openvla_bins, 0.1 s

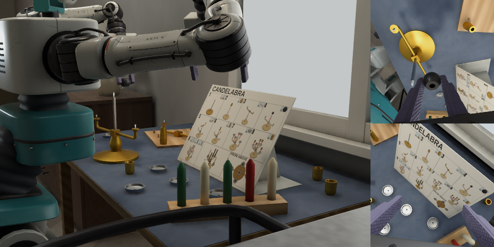R 89 -126 1119, 17 83 52, 90 8 -42, 128. L -206 -149 1472, 20 96 -18, 89 -10 45, 36. Base. Camera 401, 0 -98 -19

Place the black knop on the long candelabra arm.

128 128 128 128 128 128 255 120 127 116 128 133 127 52 128 128 128
